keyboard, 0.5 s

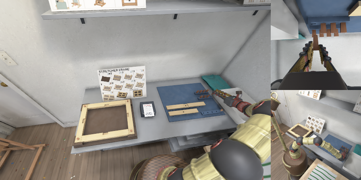R 710 701 592, -14 39 91, -99 0 -15, 19. Base. Camera 1615, 0 75 66, 100 0 0

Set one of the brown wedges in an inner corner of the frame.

> a113 r50 s20 k11 q13 l9 x19
